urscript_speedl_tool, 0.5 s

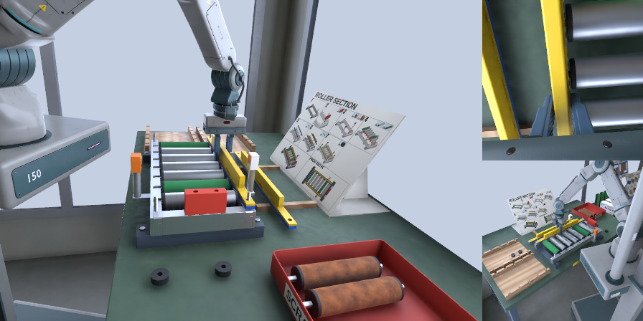R -29 287 801, 0 100 1, -96 0 -27, 20. Base. Camera 367, 3 34 94, 100 -9 0

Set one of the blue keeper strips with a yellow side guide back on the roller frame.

speedl(in_tool([0.000, 0.000, 0.003, 0.00, 0.00, 0.00]), a=5)
rq_move(175)
set_base([0.000, 0.000, 0.000])
